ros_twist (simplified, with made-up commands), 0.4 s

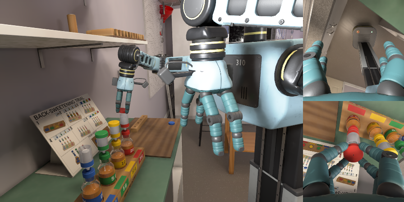R 441 -268 263, 20 -4 -98, 20 98 0, 19, tips 19 -17 130, 19 18 130, -19 18 130, -19 -18 130. L 331 201 330, 0 0 -100, 0 -100 0, 112, tips 19 66 131, 19 -66 131, -19 -66 131, -19 66 131. Base. Camera 517 514 485, -24 -94 -25, -96 26 -6

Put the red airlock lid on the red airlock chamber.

right_twist: {linear: {x: -0.014, y: 0.004, z: -0.015}, angular: {x: 0.00, y: 0.00, z: 0.00}}
right_gripper: {position: 0.004}
right_thumb: {thumb_x: 0.000, thumb_y: 0.000, thumb_z: 0.000}
right_index: {index_x: 0.000, index_y: 0.000, index_z: 0.002}
right_middle: {middle_x: 0.000, middle_y: 0.000, middle_z: 0.000}
right_ring: {ring_x: 0.000, ring_y: 0.000, ring_z: 0.000}
left_twist: {linear: {x: 0.000, y: 0.000, z: 0.000}, angular: {x: 0.00, y: 0.00, z: 0.00}}
left_gripper: {position: 0.112}
left_thumb: {thumb_x: 0.000, thumb_y: 0.000, thumb_z: 0.000}
left_index: {index_x: 0.000, index_y: 0.000, index_z: 0.000}
left_middle: {middle_x: 0.000, middle_y: 0.000, middle_z: 0.000}
left_ring: {ring_x: 0.000, ring_y: 0.000, ring_z: 0.000}
cmd_vel: {linear: {x: 0.000, y: 0.000}, angular: {z: 0.000}}
